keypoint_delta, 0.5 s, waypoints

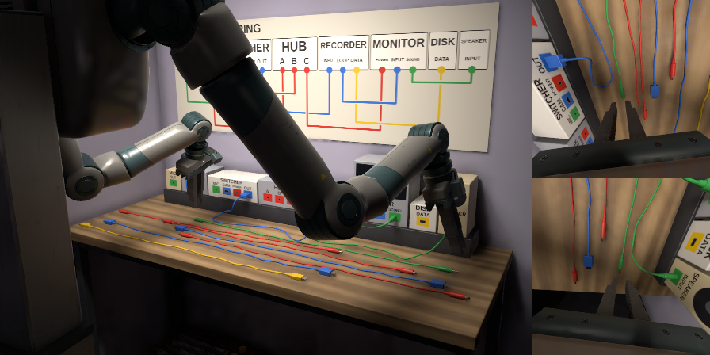R 426 444 1081, 30 95 -2, 51 -14 85, 20. L -229 445 1493, -11 94 33, -54 22 -81, 20. Base. Camera 515, -1 24 97, 100 3 0

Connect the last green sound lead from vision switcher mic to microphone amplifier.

R509523516483496470484507470 L505523506491499487492504488 B500500500
